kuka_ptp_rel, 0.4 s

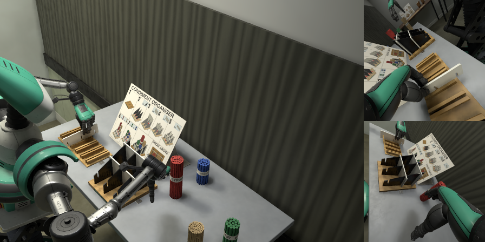R joints 79 111 -67 127 117 -57 -33, 363 -345 206, 1 0 -100, 71 71 1, 96, tips 15 -12 123, 21 106 124, 4 106 125, -13 107 122, -28 104 102. L joints 108 77 -117 102 128 -62 -81, 420 289 71, -1 -1 -100, 0 100 -1, 0, tips 15 -40 125, 23 -55 126, 6 -55 125, -9 -40 59, -20 -38 54. Torso joints 242. Base. Camera -255 -1146 1194, 56 61 -56, 75 -66 4

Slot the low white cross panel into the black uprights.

R: PTP_REL {A1 0.13, A2 0.02, A3 0.21, A4 -0.03, A5 0.12, A6 -0.21, A7 0.06}
L: PTP_REL {A1 11.76, A2 2.37, A3 -0.75, A4 8.41, A5 -2.64, A6 -0.95, A7 17.32}
L: GRIP(0.4)
SET_torso({t1 -1.3})
